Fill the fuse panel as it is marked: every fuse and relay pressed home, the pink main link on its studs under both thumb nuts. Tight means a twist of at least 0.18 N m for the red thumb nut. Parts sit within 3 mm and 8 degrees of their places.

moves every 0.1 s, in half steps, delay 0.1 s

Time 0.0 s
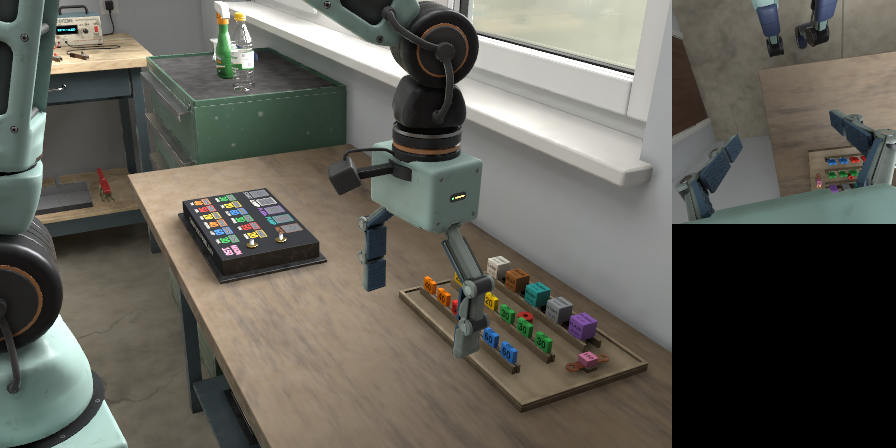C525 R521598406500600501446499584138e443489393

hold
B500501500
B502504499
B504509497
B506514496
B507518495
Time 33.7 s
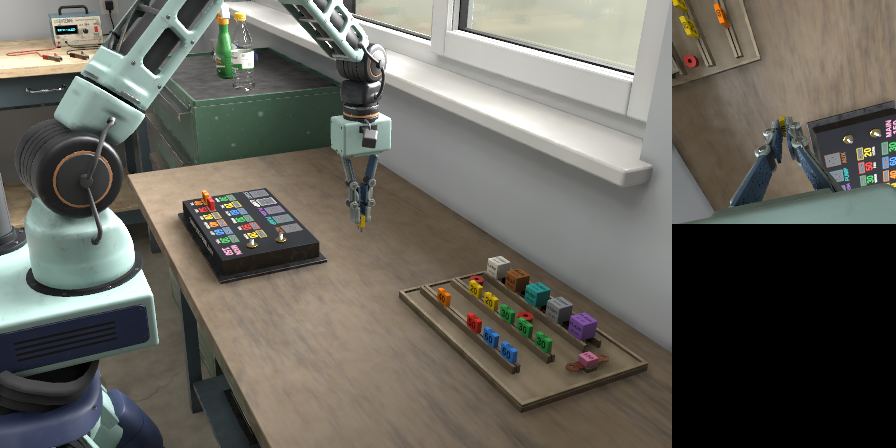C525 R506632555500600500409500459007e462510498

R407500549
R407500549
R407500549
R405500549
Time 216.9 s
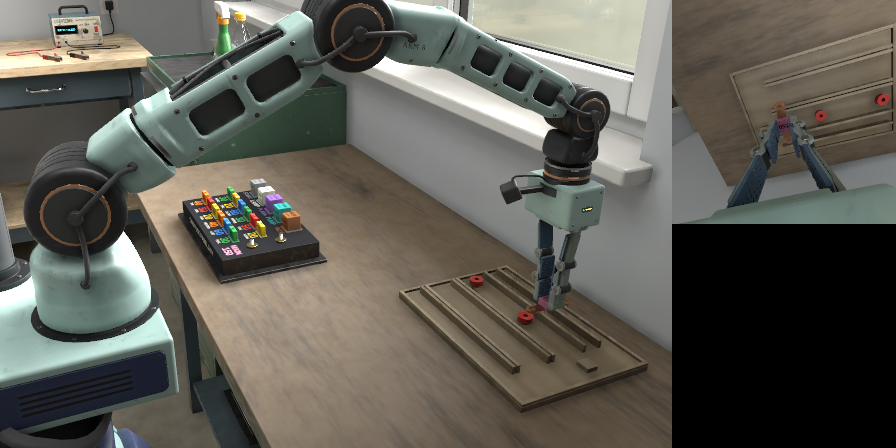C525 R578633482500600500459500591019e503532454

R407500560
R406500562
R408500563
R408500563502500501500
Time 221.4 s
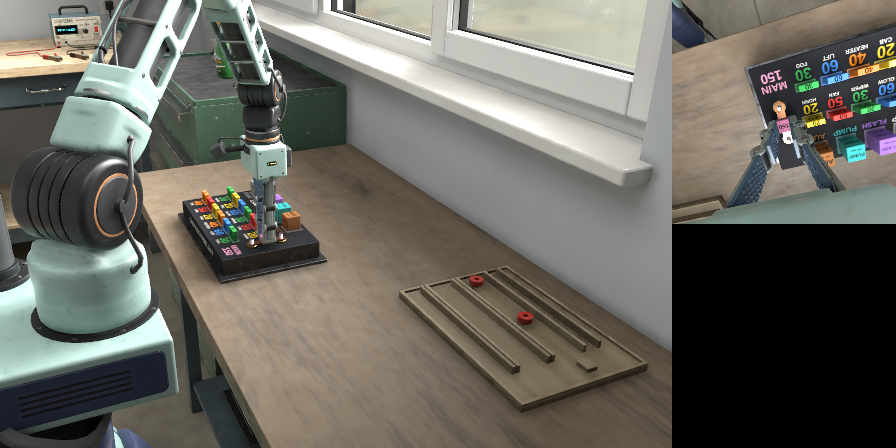C525 R465644557499600501459498591020e452514493

R500496500
R500488500
R503474499
R510464498
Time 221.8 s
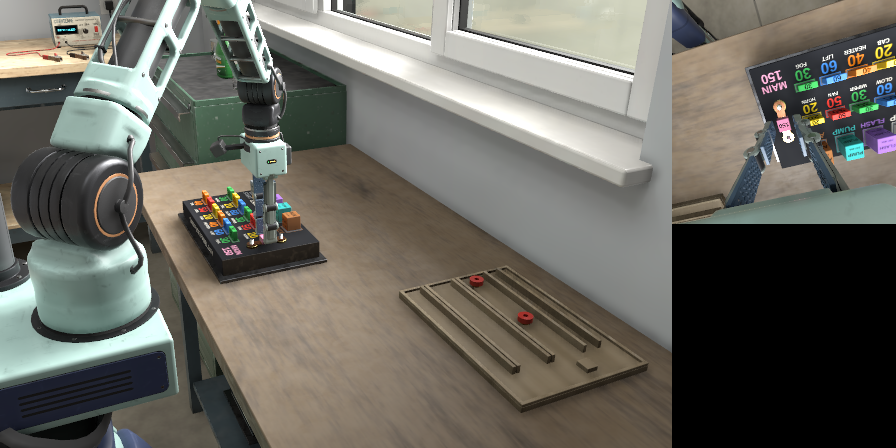C525 R465641557499600501459498591033e452513492

R534464493
R560472487
R586484478
R602492476498500499505
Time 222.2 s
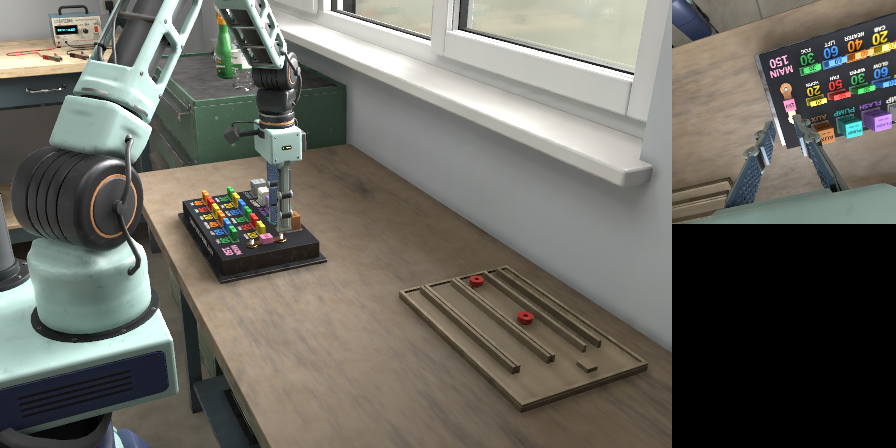C525 R475635555499600501459498591033e454511489

R609496475
R610500473
R608500472
R608500472
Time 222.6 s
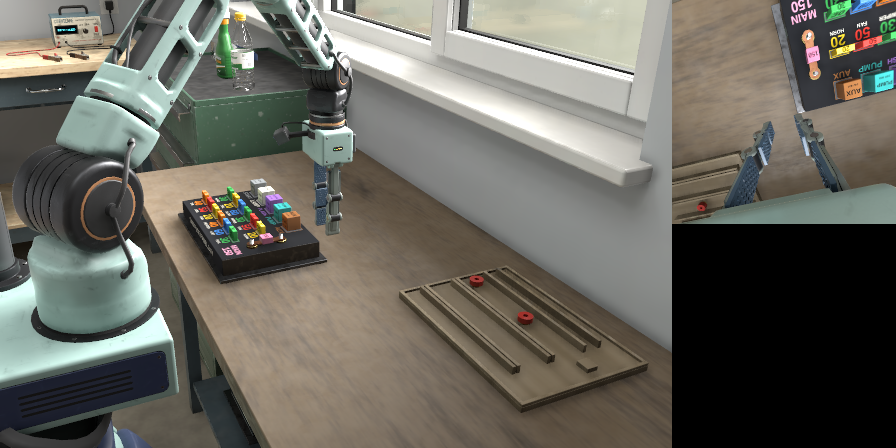C525 R498635549499600501458499591038e464513486

R608502472
R607500474
R607500474
R609500475499500497500
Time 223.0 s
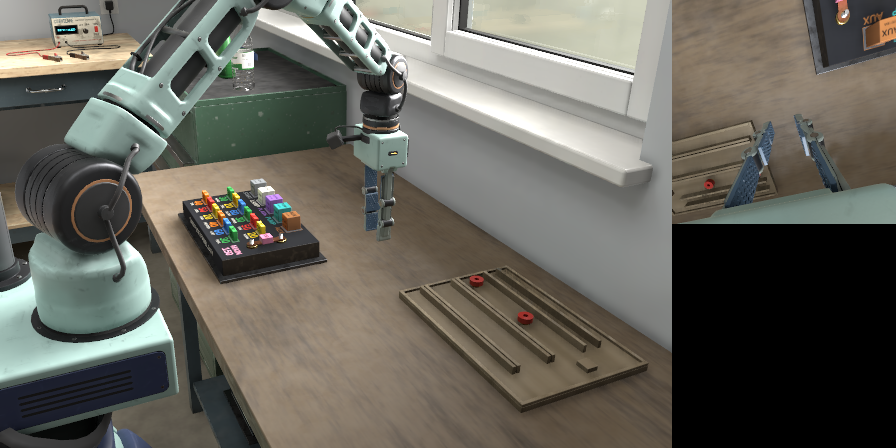C525 R524634543499600501458499591038e478521483

R609502475
R609502475
R607504474
R604508475
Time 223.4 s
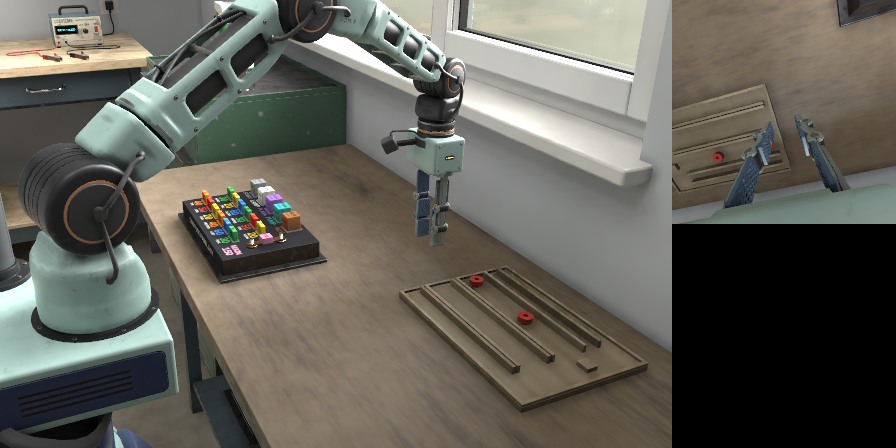C525 R548635537499600500458499591038e489532481

R592526478
R577544483498500499500
R548552490
R524550495
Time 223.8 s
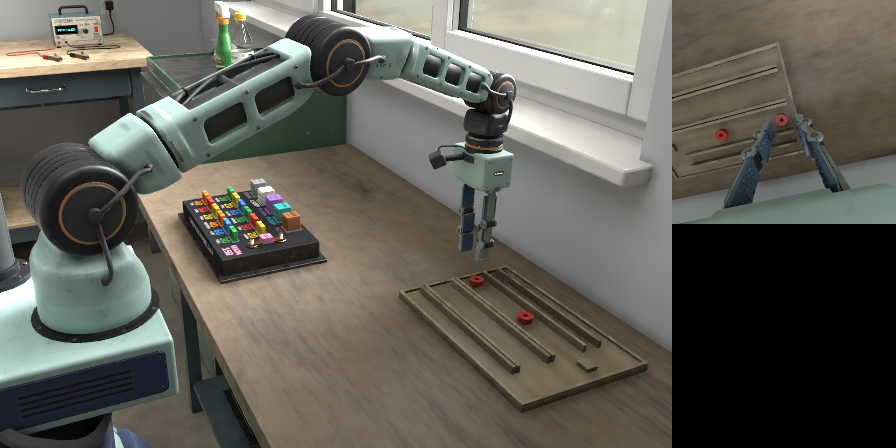C525 R565643533498600500458500591038e498549482

R507536499
R502522501
R502510501
R500504500501500498500
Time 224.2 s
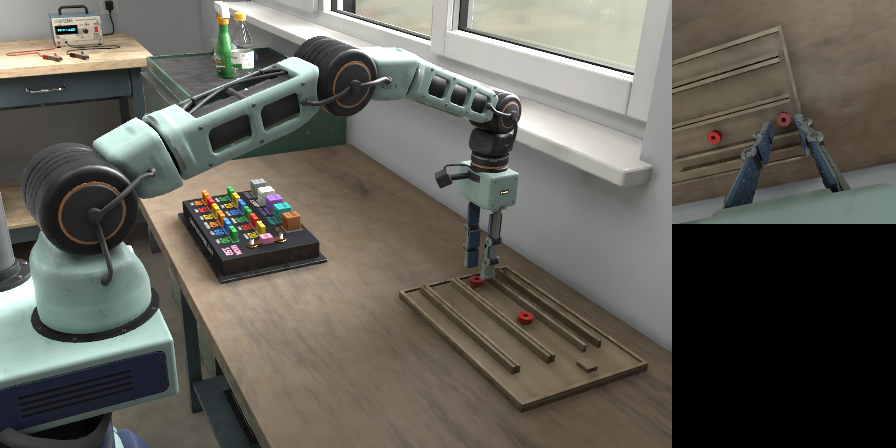C525 R566649533499600500458500591038e499553482

hold
hold
hold
hold
R496506498
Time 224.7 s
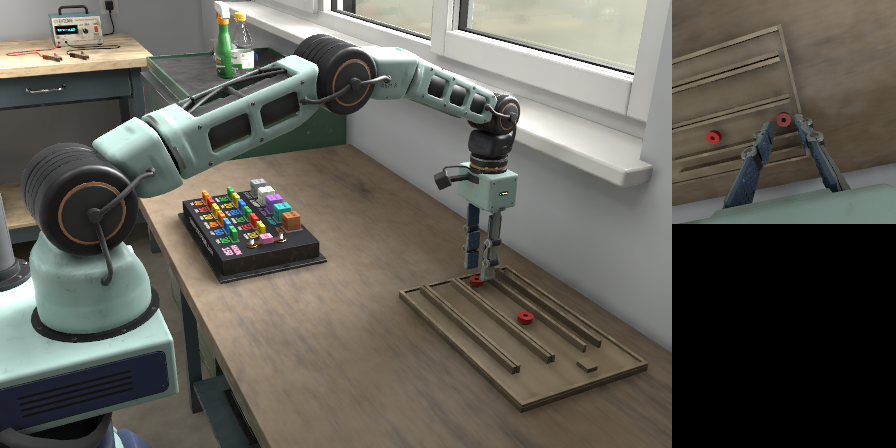C525 R566649533500600500458500591038e499552482

R494514498
R494518498
R498518499
R500512500
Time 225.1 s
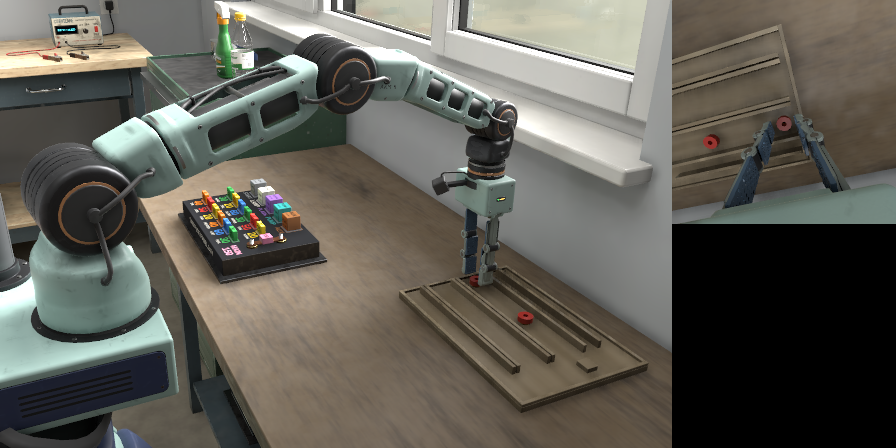C525 R565652532500600500458500591038e499552482

R500506500
hold
R500502500500500500484
hold
hold
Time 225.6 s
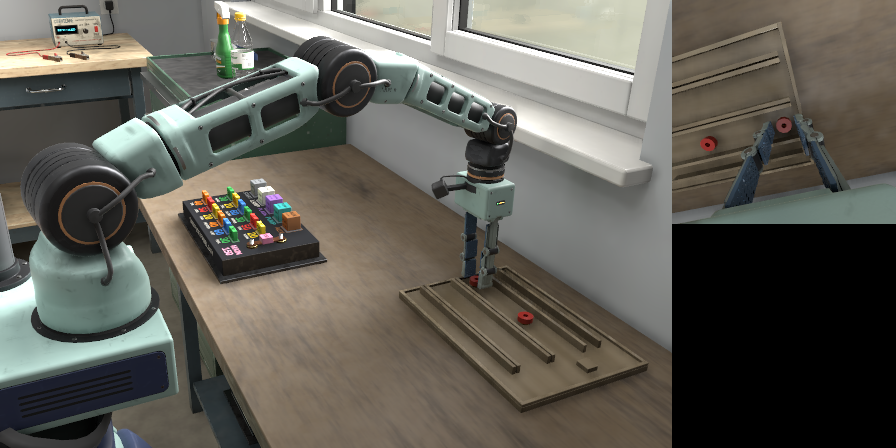C525 R565653532500600500458500591036e499553482

hold
hold
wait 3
R500490500
R500480500
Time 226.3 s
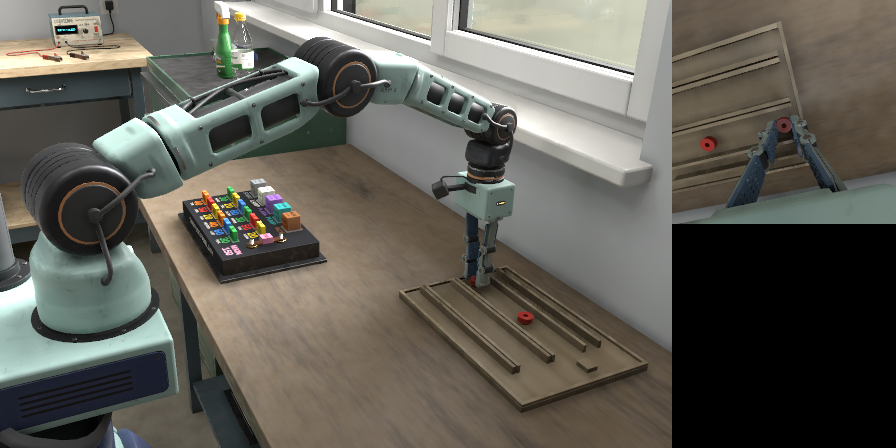C525 R565653532500600500458500591024e499553482

R498462499
R496446500
R479428504
R457422510
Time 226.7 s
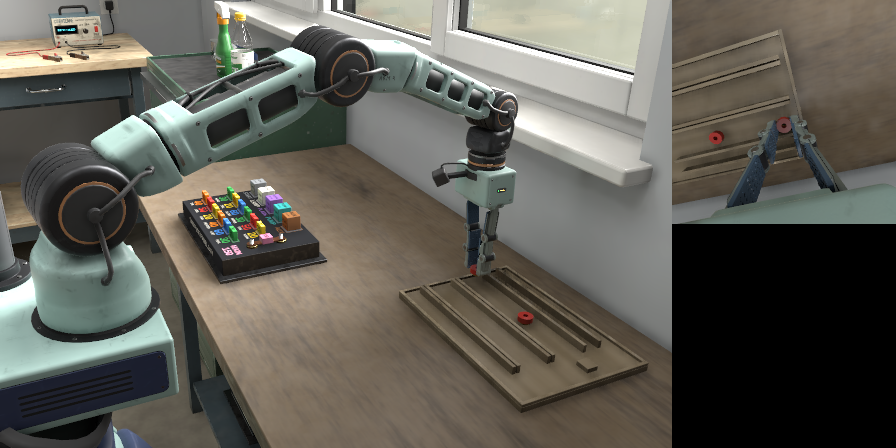C525 R564643532500600500458500591024e497544481

R431438514
R412462517
R402484521
R402494521
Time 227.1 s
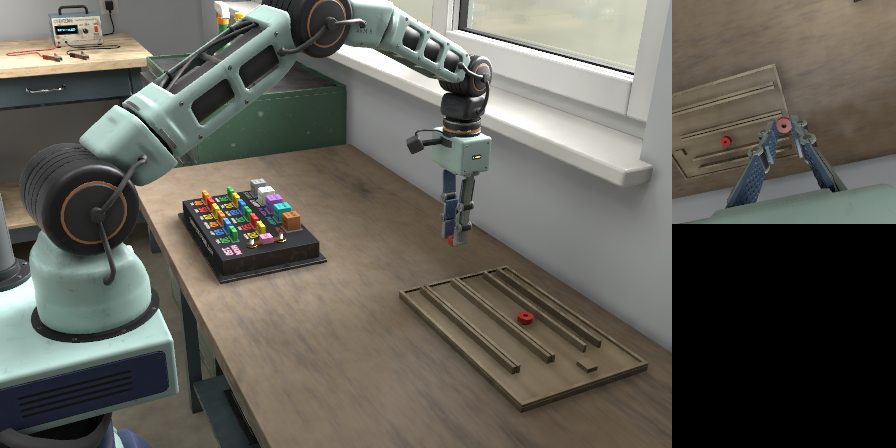C525 R548632536501600500458500591024e486527481

R400498520
R400498520
R400500520501500503500
R399500522
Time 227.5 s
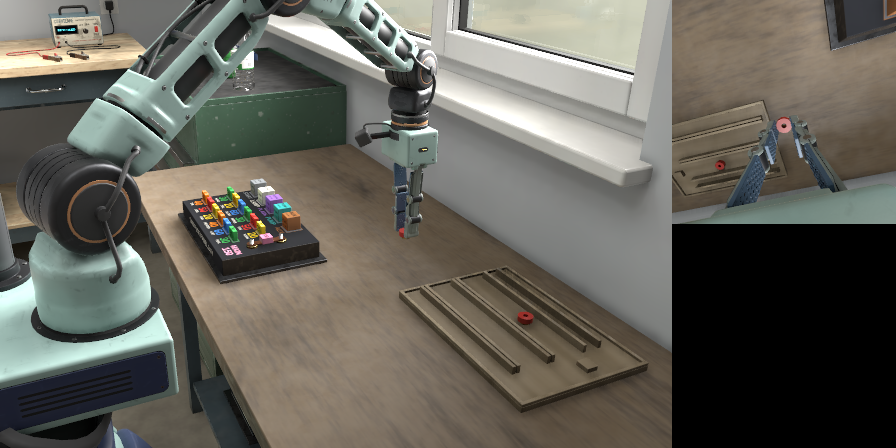C525 R526632540501600500458500591024e475517481

R400500520
R400500520
R400500520
R400500520
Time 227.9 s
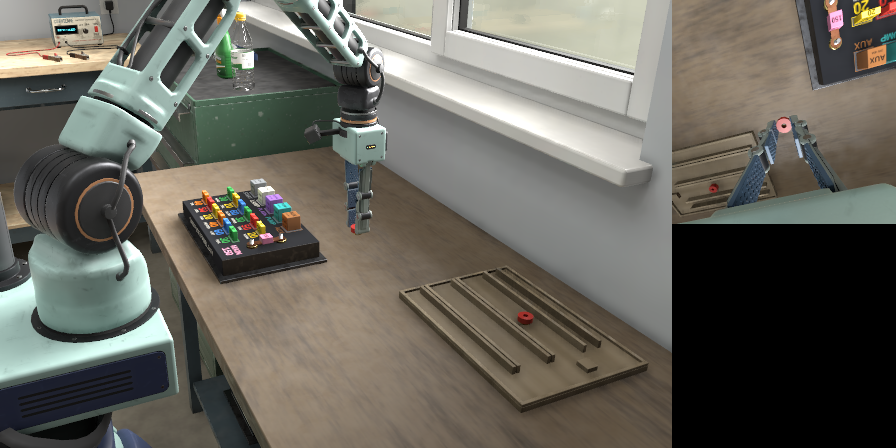C525 R507632544500600500458500591024e467513482

R397500521
R399500522
R400500520
R402500521
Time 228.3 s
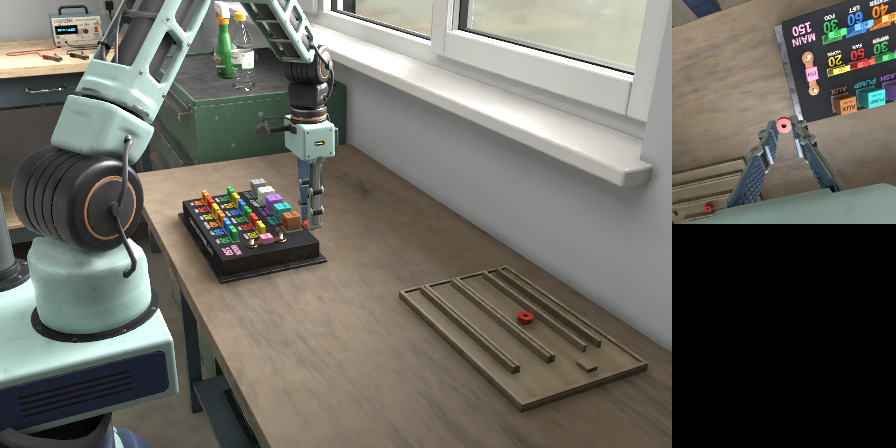C525 R482632549500600500458500591024e455508485

R404504520
R413508519501500503500
R435516515
R457524510
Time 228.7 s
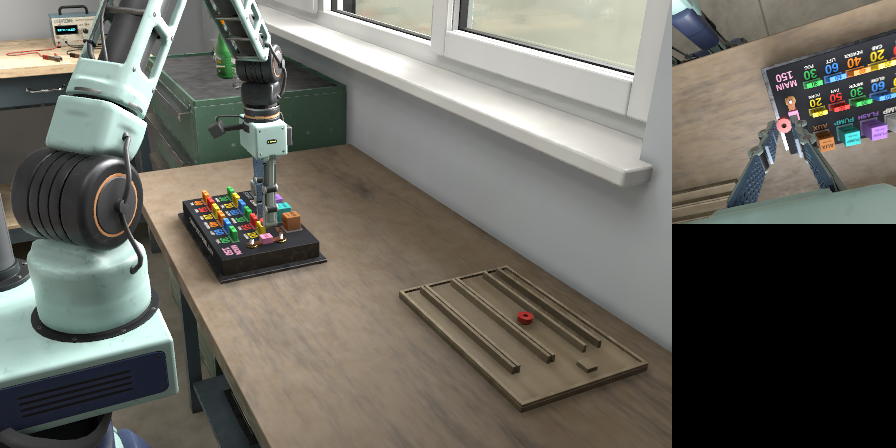C525 R462633554499600500458499591024e447507487

R479528504
R496524500
R501514498
R500506500
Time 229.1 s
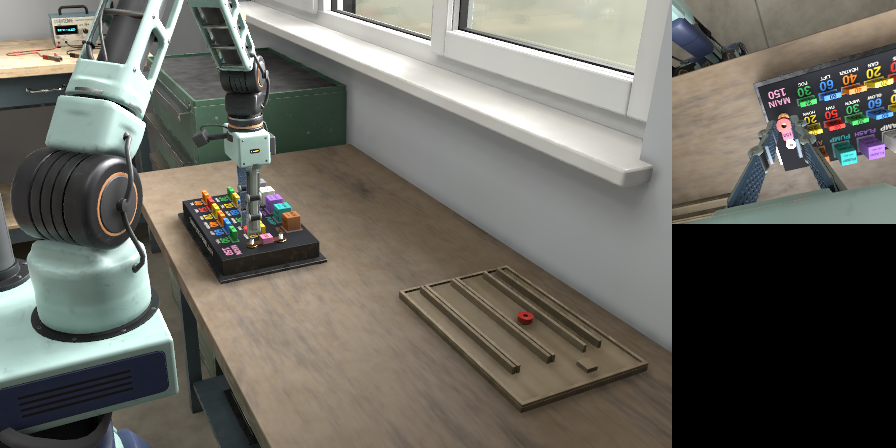C525 R458638554499600500458499591024e447509490

R500502500
hold
hold
hold
hold
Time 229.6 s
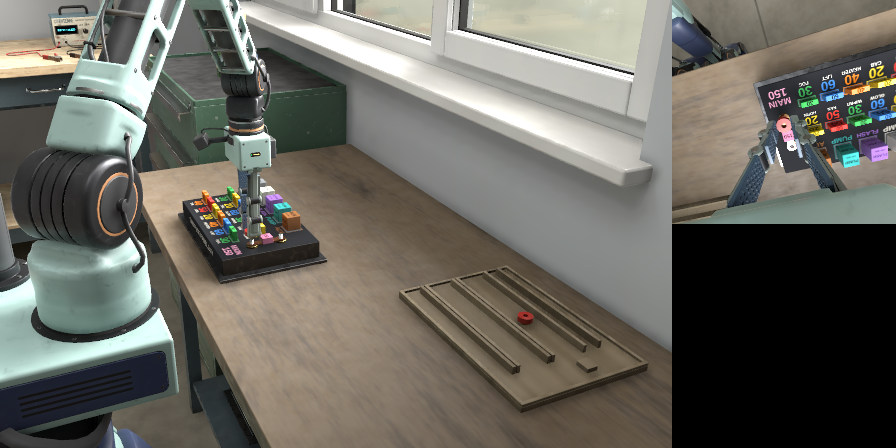C525 R458639554499600500458499591024e447509490

R500502500
R500506500
R500508500
R500508500
R500508500
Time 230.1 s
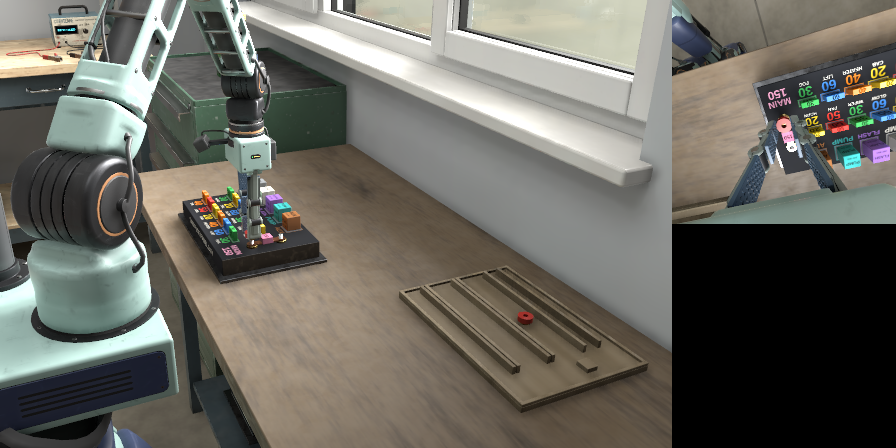C525 R458640554499600500458499591024e447510490

R500510500
R500508500
R500500500
hold
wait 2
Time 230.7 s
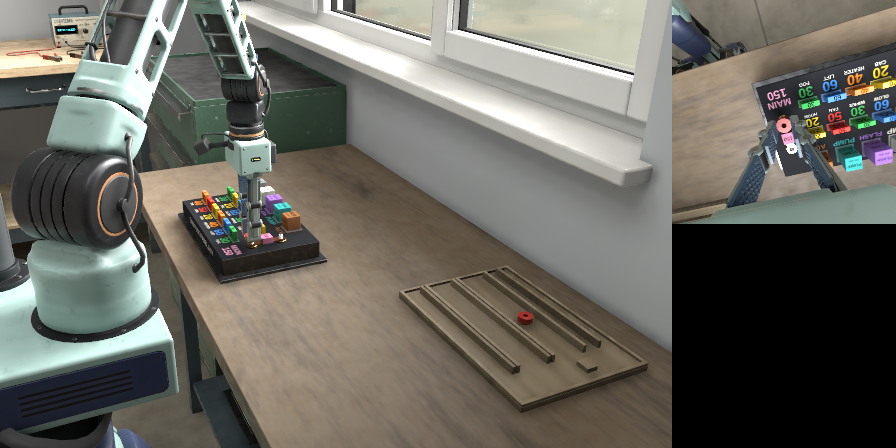C525 R458641554499600500458499591024e447511491

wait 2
R500500500500522500500
R501500498500548500500
R501500498500576500500
R500500500498596499500
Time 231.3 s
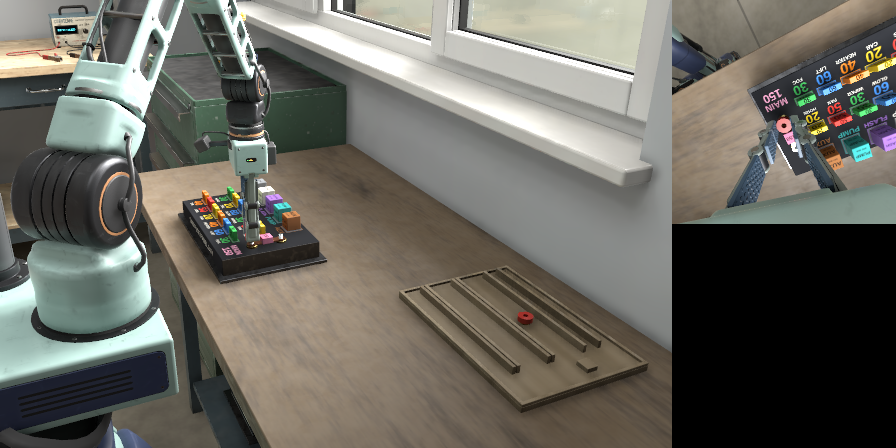C525 R458641554498600501490499599024e445510492

R500500500498608499500
R501500498501608498500
R501500498501608498500
R501498498498608499500
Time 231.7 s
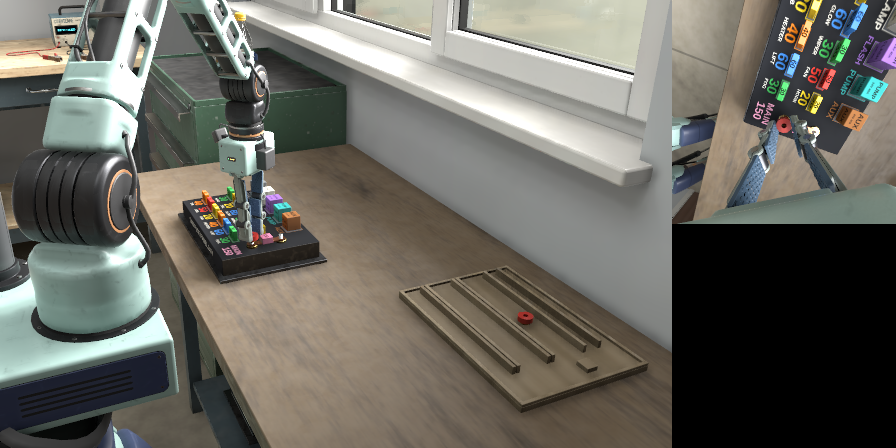C525 R458641554499600501557500582024e439510493

R501498498498610499500
R501498498498606499500
R501498498498584499500
R500498500498560499500
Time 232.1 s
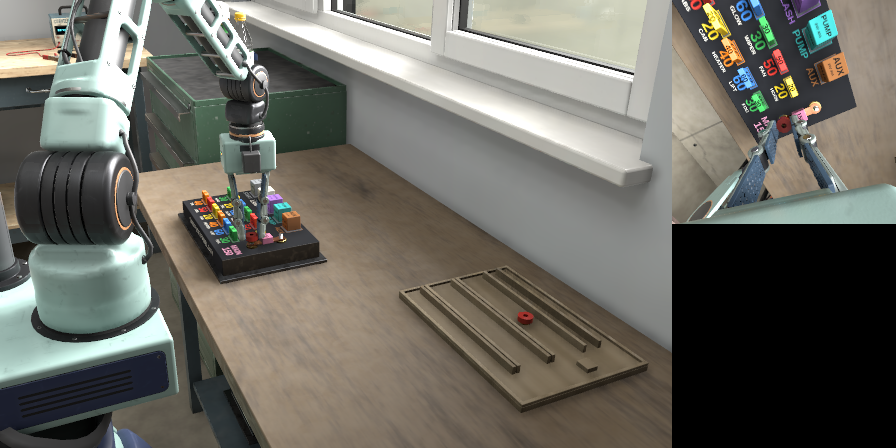C525 R458641554498600500598502518024e431512495

R501498498501532498500
R501498498501512498500
hold
hold
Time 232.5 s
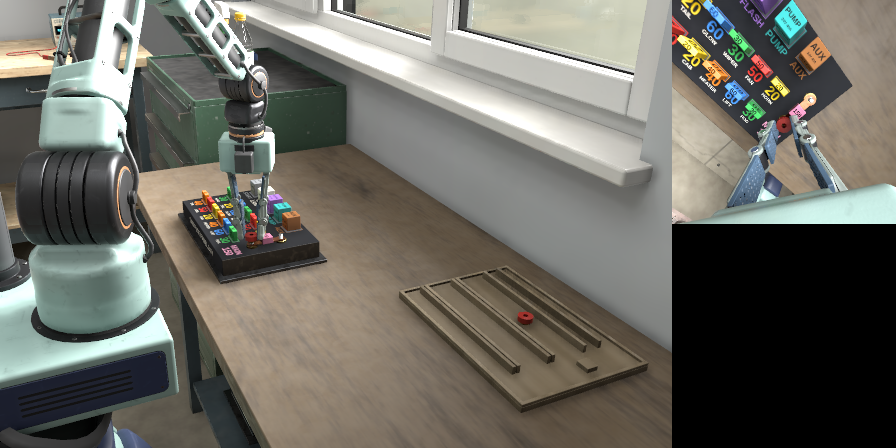C525 R458641554499600500600501497024e428512496

R501498498500496500507
R501498498500488500500
R501498498498468499500
R501498498498444499500
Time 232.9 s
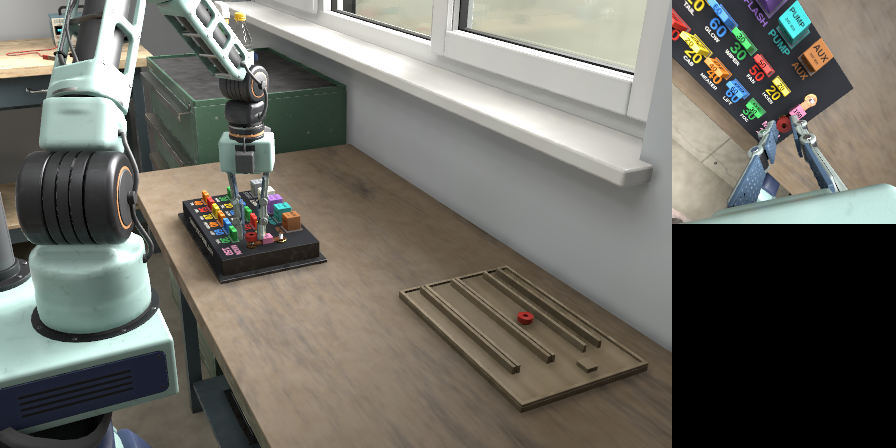C525 R458641554499600500600501508024e429512496

R501498498500418500500
R501498498500400500500
R500500500500392500500
R499502502499394502500
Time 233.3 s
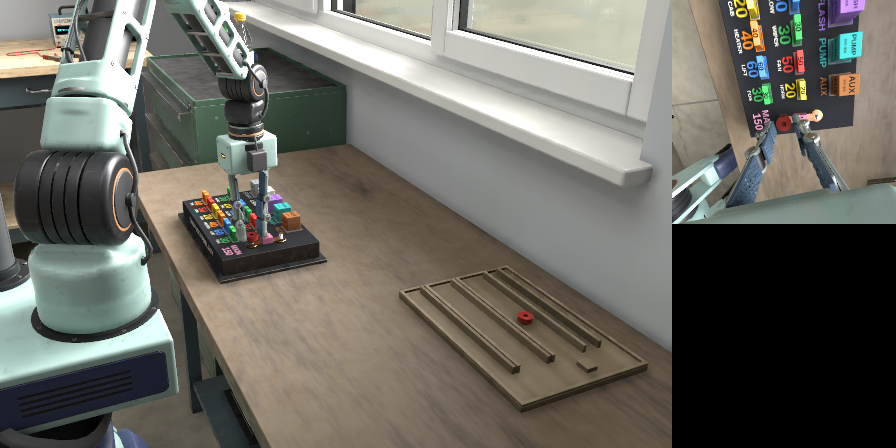C525 R459641554500600500578500562031e434511495

R500500500499394502500
R500500500500392500500
R500500500502392501500
R500500500502394501500
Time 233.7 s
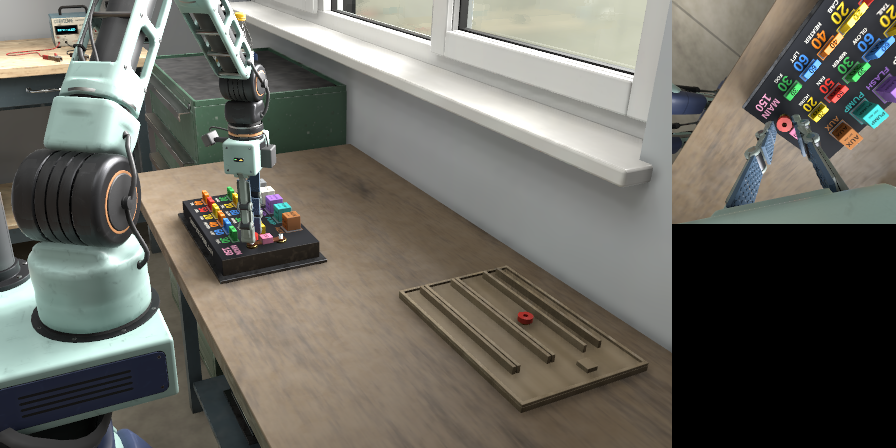C525 R458641554499600500500500600031e443510492

R502500501500394500500
R500500500500394500500
R500502500499392502500
R500500500499392502500
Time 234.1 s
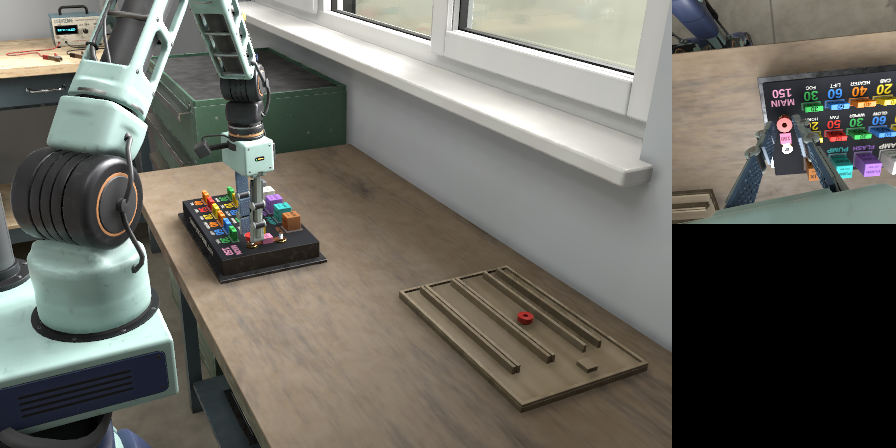C525 R459641554499600501428499569031e450511490

R500500500500394500500
R500500500500394500500
R500502500500392500500
R500502500500394500500
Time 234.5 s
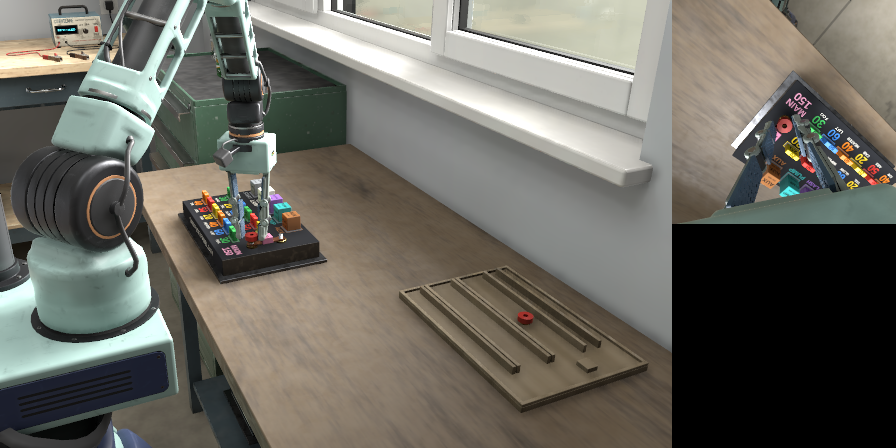C525 R459641554499600500400499506031e456512489

R498500499500394500500e544512488
R500500500500392500500
R502502501499392502500
R500500500499394502500
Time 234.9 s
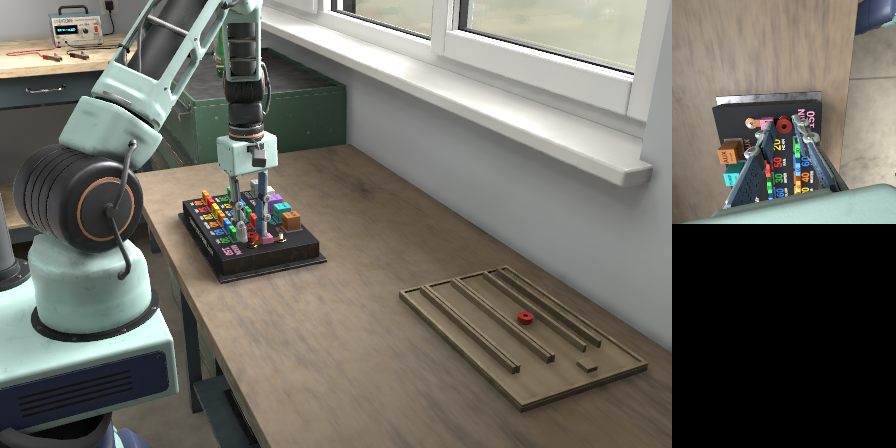C525 R459641554499600500433499426031e467515486

R498500499502394501500
R498500499502394501500
R500502500500394500500
R502502501500392500500
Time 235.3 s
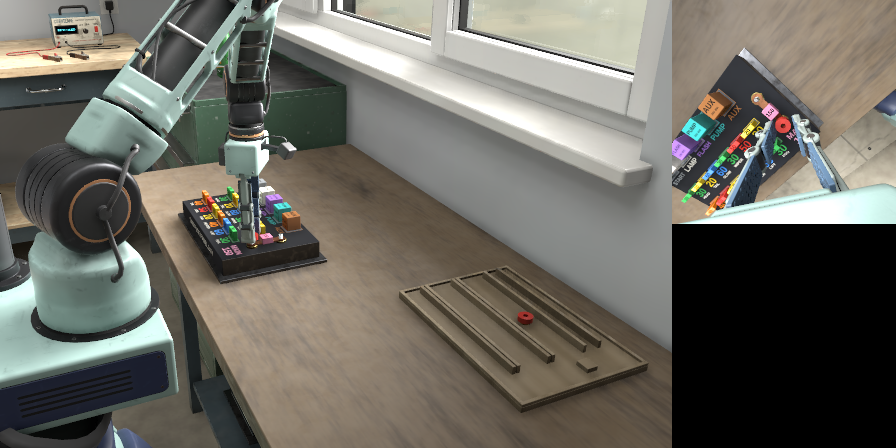C525 R459641554498600500507500400031e474519484

R500502500500394500500
R500500500500394500500
R499500502500406500500
R499500502500420500500
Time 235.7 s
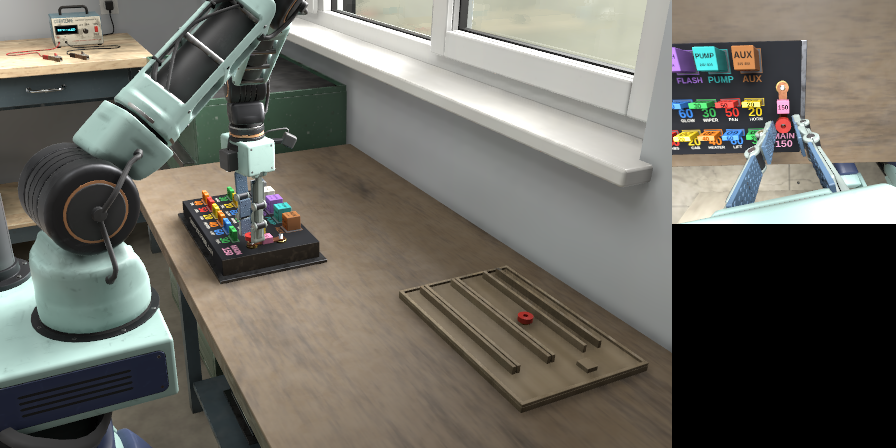C525 R459641554499600500569501427031e480523483

R500500500500442500500
R498500499500462500491
hold
R500500500500504500500
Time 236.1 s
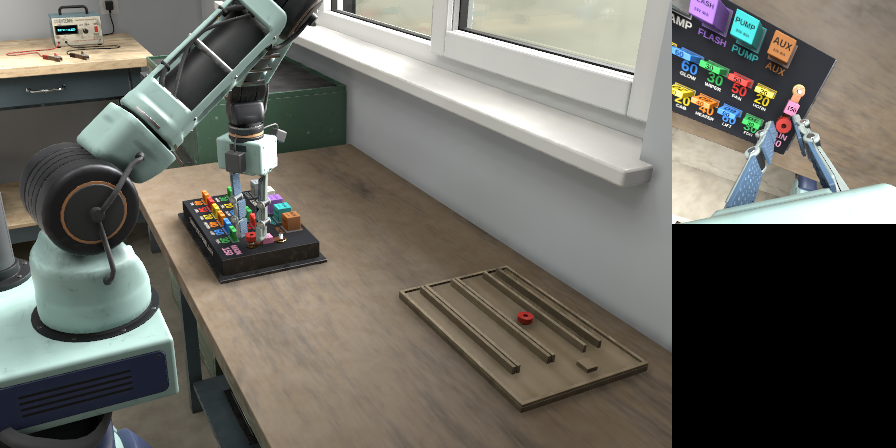C525 R459641554499600500591501459025e483526482

R500502500500530500500
R500502500500554500500
R501502498500578500496
R501500498500596500500
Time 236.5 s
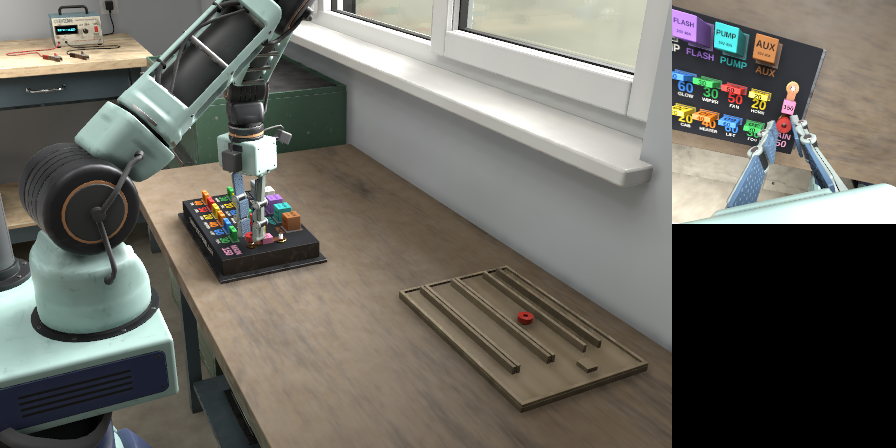C525 R458641554498600500570501428024e480523483

R501500498500604500500
R501500498498604499500
R501500498498604499500e471484507
R501500498498604499500
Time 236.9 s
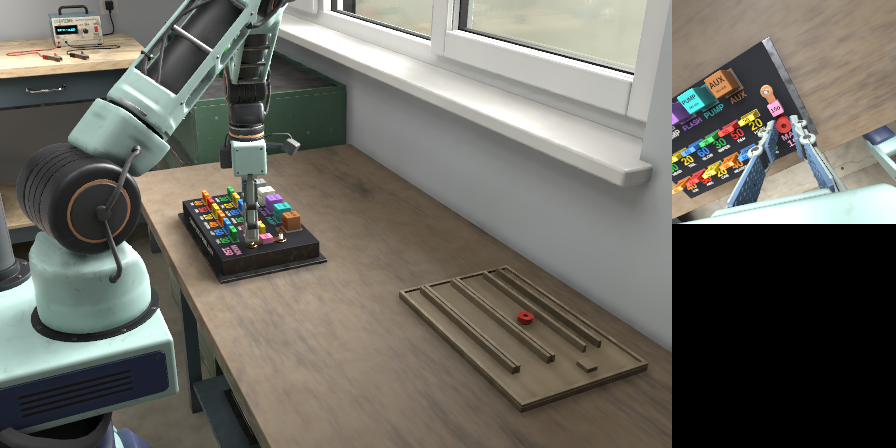C525 R458641554498600500510501400023e475519484

R501500498498604499500
R501500498498604499500
R501498498498604499500
R501498498498604499500
